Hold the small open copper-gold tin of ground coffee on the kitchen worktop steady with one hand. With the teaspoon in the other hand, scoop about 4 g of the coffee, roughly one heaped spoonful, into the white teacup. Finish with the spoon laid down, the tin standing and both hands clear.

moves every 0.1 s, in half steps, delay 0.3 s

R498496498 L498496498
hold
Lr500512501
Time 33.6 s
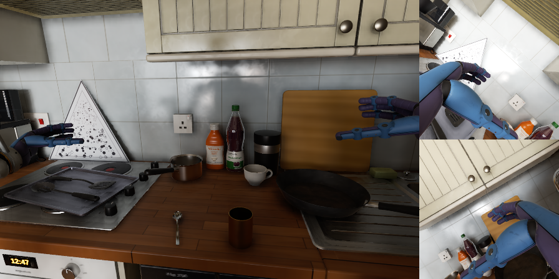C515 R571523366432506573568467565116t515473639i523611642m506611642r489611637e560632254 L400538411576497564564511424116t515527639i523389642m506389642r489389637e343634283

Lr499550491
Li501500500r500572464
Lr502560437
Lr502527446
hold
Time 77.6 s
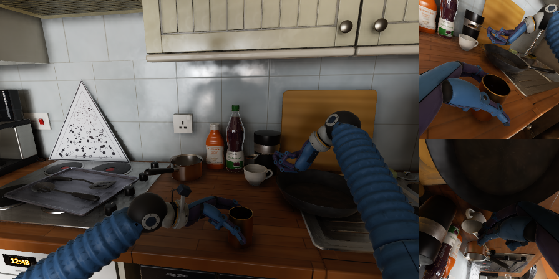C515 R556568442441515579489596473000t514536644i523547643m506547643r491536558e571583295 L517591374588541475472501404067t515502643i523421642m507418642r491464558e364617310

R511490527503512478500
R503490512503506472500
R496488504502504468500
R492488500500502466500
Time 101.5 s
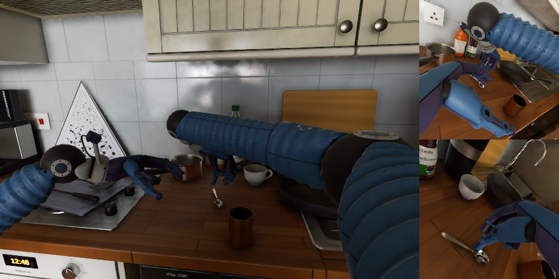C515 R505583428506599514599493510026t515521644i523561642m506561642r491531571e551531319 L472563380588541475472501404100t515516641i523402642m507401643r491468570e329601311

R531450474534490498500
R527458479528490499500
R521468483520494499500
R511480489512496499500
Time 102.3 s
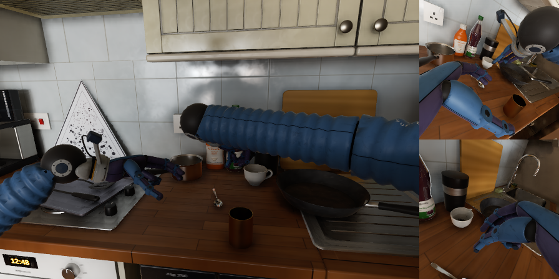C515 R516566422503586551597486518025t515521644i523561642m506561642r491531571e579526304 L472563380588541475472501404100t515516641i523402642m507401643r491468570e329601311

hold
R500496500
hold
hold
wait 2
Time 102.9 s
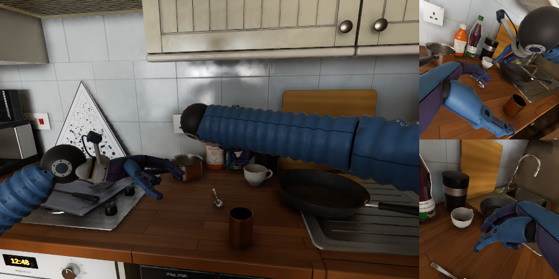C515 R516566422503586551597485518025t515521644i523561642m506561642r491531571e579526304 L472563380588541475472501404100t515516641i523402642m507401643r491468570e329601311

hold
hold
hold
hold
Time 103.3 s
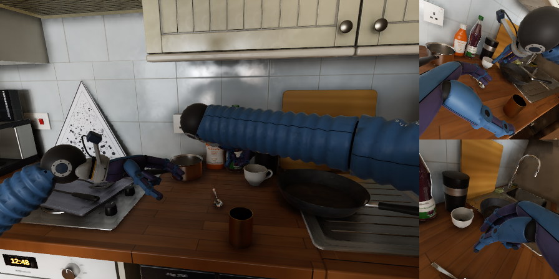C515 R516566422503586551597486519025t515521644i523561642m506561642r491531571e579526304 L472563380588541475472501404100t515516641i523402642m507401643r491468570e329601311

hold
hold
hold
hold
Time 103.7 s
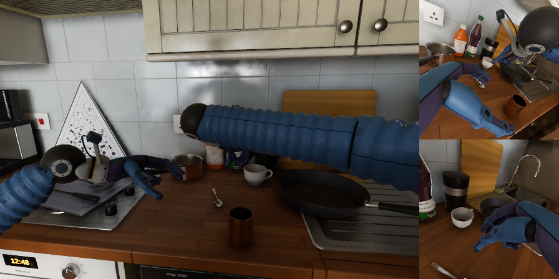C515 R516566422503586551597485519025t515521644i523561642m506561642r491531571e579526304 L472563380588541475472501404100t515516641i523402642m507401643r491468570e329601311

done
